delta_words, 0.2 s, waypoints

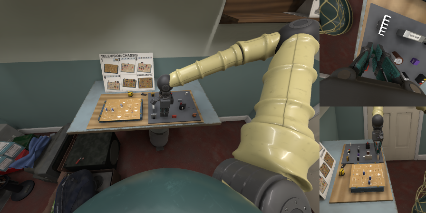R 27 565 486, -1 100 0, -7 0 100, 11. Camera 628, 0 72 70, 100 0 0

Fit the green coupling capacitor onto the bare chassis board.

R left 18 up 33 away 8 tipaway 0 close 11
